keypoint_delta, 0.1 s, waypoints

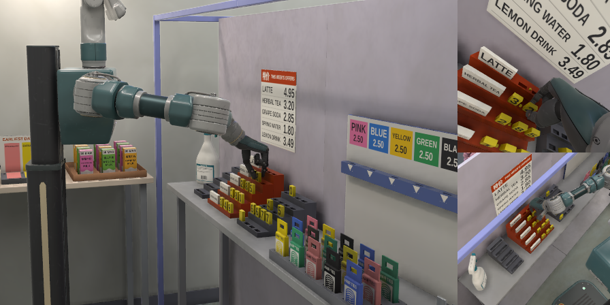R 95 396 2059, 15 99 4, 95 -15 29, 4, tips 15 33 125, 16 60 126, 7 45 63, -10 42 56, -22 42 51. Base. Camera 519, 0 16 99, 100 0 0

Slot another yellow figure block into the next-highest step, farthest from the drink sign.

R496496499499501501509499503t500496500i499504500m500499508r500498507l500499504 B500500500
